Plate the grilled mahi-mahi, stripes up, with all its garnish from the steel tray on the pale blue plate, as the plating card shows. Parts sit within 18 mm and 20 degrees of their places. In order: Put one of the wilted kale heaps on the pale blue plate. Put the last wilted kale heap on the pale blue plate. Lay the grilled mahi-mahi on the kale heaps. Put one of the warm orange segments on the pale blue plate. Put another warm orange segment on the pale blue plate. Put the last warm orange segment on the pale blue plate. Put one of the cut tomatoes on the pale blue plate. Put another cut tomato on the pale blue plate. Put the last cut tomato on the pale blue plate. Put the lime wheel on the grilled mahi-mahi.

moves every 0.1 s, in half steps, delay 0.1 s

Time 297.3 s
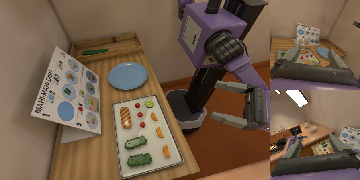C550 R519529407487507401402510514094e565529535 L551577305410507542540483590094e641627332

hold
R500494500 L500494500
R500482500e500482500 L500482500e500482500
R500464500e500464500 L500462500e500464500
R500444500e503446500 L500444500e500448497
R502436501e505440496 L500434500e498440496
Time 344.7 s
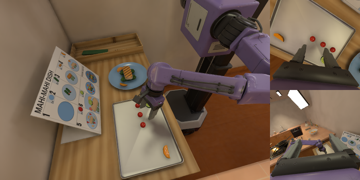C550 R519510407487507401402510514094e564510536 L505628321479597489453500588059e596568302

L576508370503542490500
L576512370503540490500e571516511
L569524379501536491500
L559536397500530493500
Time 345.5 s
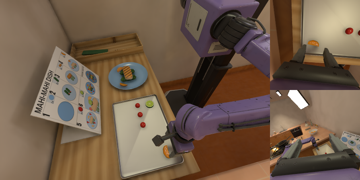C550 R519510407487507401402510514094e565510536 L525634287485599499488500599059e615573304

L501500498
hold
hold
L490530497498500499500
L481558496498502499500
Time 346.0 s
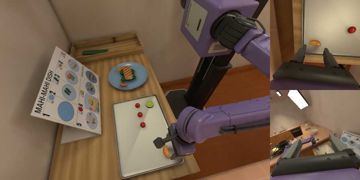C550 R519510407487507401402510514094e565510536 L525635286485599498489500599059e615573304

L480572498
L487564498
L494544498500500500500
hold
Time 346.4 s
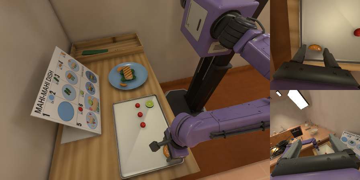C550 R518510407487507401402510514094e565510536 L523644286486599498490500599059e611573303

hold
hold
hold
L499500502500500500488
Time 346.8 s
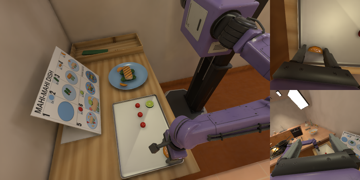C550 R519510407487507401402510514094e565510536 L523647286486599498490500599059e610573303

hold
hold
hold
L500494500
L498466506500506500497
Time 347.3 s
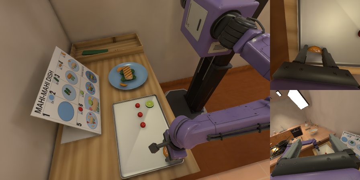C550 R519510407487507401402510514094e565510536 L522647286486599498490500599049e610573303

L497434518500516500500
L491414550500536500500
L485410583500558500500
L479428613500574500500
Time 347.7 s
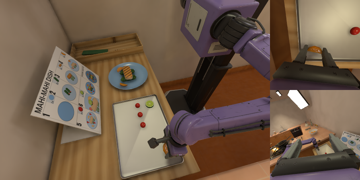C550 R519510407487507401402510514094e565510536 L522639288486599499497500600049e612573303

L476448627500584500500
L474468633501586498500
L477482633503588500500
L476490630503588500500
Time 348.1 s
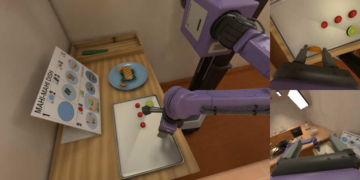C550 R519510407487507401402510514094e565510536 L518629307487599504538501593049e610572303

L478496627503588500500
L481498624500588500500
L480500621500588500500
L481500619500588500500
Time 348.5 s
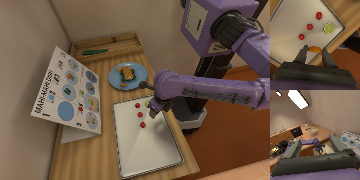C550 R519510407487507401402510514094e565510536 L515628327491599510576500565049e601569302

L481500617503588500500
L482498615503588500500
L482498615503588500500e409480514
L482500615502586501500
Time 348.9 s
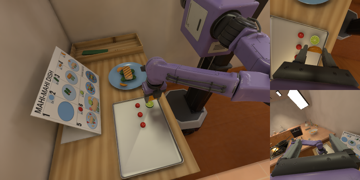C550 R519510407487507401402510514094e565510536 L511628345497599513598500522049e589565302

L479500615502586501500
L479500615502586501500
L481500617500588500500
L480500618500588500500
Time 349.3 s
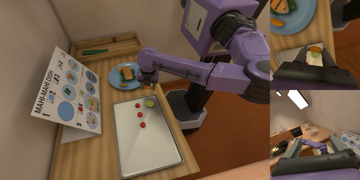C550 R519510407487507401402510514094e565509536 L508628363503599513597500474049e573562306

L479500623501588498500
L477500626503586500500
L477502629503586500500
L475508635502586501500e395496599
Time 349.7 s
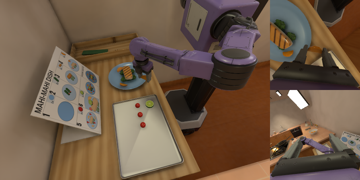C550 R519510407487507401402510514094e565509536 L505628382510599510574499432049e555558316

L474514636502584501500
L478526624502574501500
L481534602502558501500
L488530565502536501500
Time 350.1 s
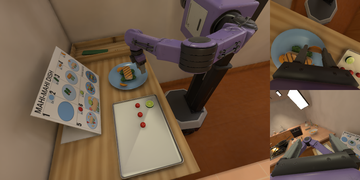C550 R519510407487507401402510514094e565509536 L501630403513599505536500407049e539558332

L493518534
hold
hold
hold
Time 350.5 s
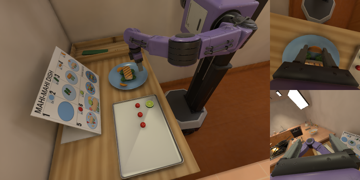C550 R519510407487507401402510514094e565509536 L499634411514599503521500402049e534559340

L500500500
L500506500
L501530498500502500500
L502556497
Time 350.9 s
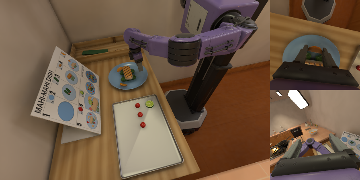C550 R519510407487507401402510514094e565510536 L499634411514599503521500402049e534559340

L502566497
L501562498
L498540499499500502500
L500522500
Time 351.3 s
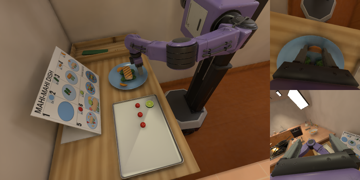C550 R518510407487507401402510514094e565510536 L500643411514599503520500402049e533563341

L500508500
hold
hold
hold
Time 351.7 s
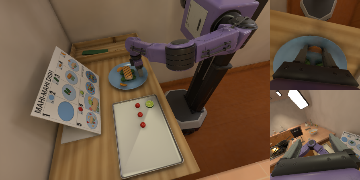C550 R519510407487507401402510514094e565510536 L500646411513599503520500402049e533565341

L500500500500500500510
hold
hold
hold
L500484497500496500500
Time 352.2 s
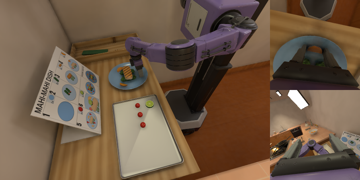C550 R519510407487507401402510514094e565510536 L500646411513599503520500402059e533565341

L499458494500490497500
L499436484500472497500
L501428471501450496500
L500438458502430494500
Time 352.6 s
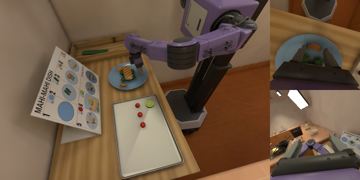C550 R518510407487507401402510514094e565510536 L499639410514599504528500404059e534562340

L500448448505420493500
L499462443505416493500
L497472442505414493500
L497480442505414493500
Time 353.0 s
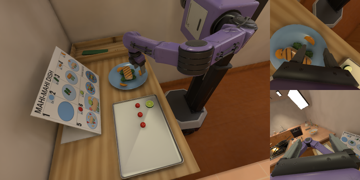C550 R519510407487507401402510514094e565510536 L499631402513598512566500424059e540560331

L497484442506412495500e555520441
L497488442507412497500
L496492440507412497500
L495494442507414497500
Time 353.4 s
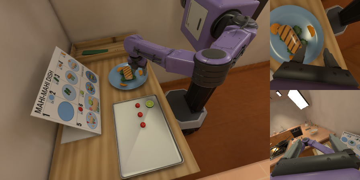C550 R518510407487507401402510514094e564509536 L499629393508597521593500463059e549562321

L493496444507414497500
L492496443507414500500
L493498441507414500500
L493500441506414502500
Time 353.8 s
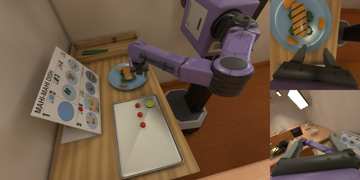C550 R518510407487507401402510514094e564509536 L497628383497597526600500510059e559564313

L493500441508412503500
L492500438508412503500
L492500438507412505500
L492500435507414505500
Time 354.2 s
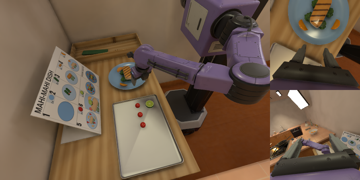C550 R519510407487507401402510514094e564509536 L496628374484595526584500554059e569566308

L493502434504414505500e554512482
L493502431504414505500
L493504427503412507500
L493506424503412507500
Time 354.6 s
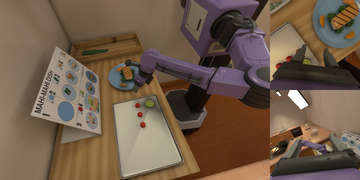C550 R519510407487507401402510514094e565510536 L495629363471594517550500587059e578567305

L494510419501412508500
L496516423500418507500
L497526432500430507500
L498526447499448504500
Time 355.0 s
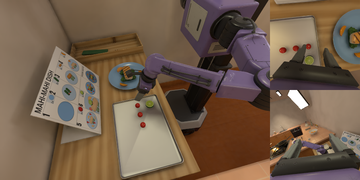C550 R519510407487507401402510514094e565510535 L494630351462593503506500600059e583568303

hold
L500508486499486502500
L501504496
hold
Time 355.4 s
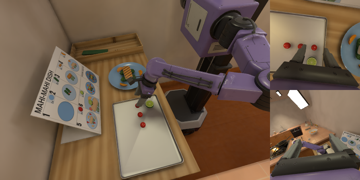C550 R519510407487507401402510514094e565510535 L494633346461592496488500599059e585569303

hold
hold
L488528499500500500485
L480556498
L480570498
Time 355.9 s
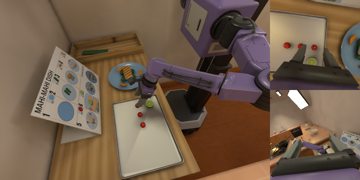C550 R519510407487507401402510514094e565510535 L494634346461592495488500599054e584569303

L487566498
L494544498
hold
hold
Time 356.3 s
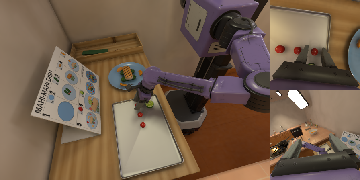C550 R518510407487507401402510514094e565510535 L491644345461592495488500599044e580570304

hold
hold
L500500500500500500478
hold
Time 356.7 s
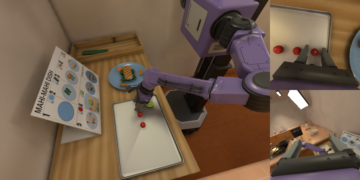C550 R519510407487507401402510514094e565510535 L491645345461592495488500599044e580571304

hold
hold
L499494502
L498468506500496500500
L497436518500492500500
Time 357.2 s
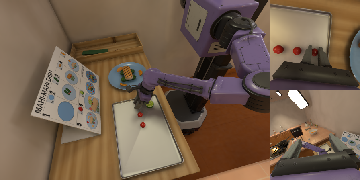C550 R519510407487507401402510514094e565510535 L491645345461592495488500599024e580571304

L496416547498480499500
L493414579498470499500e440484516
Re503500500 L489430608498460499500e405488533
L488450624498454499500
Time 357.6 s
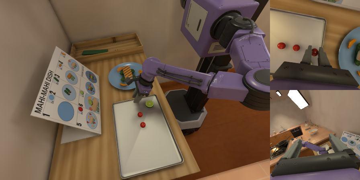C550 R519510407487507401402510514094e565510535 L491634351461592492480500598024e577568305

L488470631500450500500
L489484632500448500500
L490490631499448502500
L492494629499448502500
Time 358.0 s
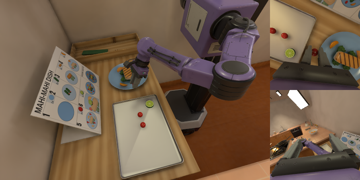C550 R518510407487507401402510514094e565510535 L488628371465592482455500589024e558567314

L492498629499450502500
L492500629500450500500
L492500632500450500500
L491502636500450500500
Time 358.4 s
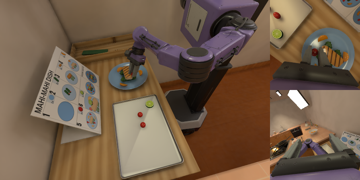C550 R519510407487507401402510514094e565510535 L487628391471592473432500573024e539565331

L491506641500450500500
L491512641500452500500
L494522626500460500500
L495530604500470503500
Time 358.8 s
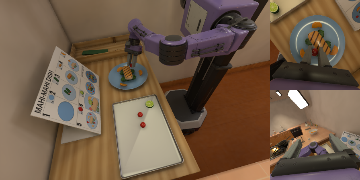C550 R519510407487507401402510514094e565510535 L485628412480592466415501552024e528566354

L498526568500480503500
hold
L499508512
hold
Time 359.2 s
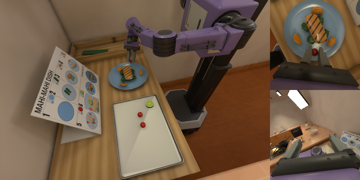C550 R518510407487507401402510514094e565510535 L485632426485592463408501539024e525570369

hold
hold
L500528500
L500556500500502500500
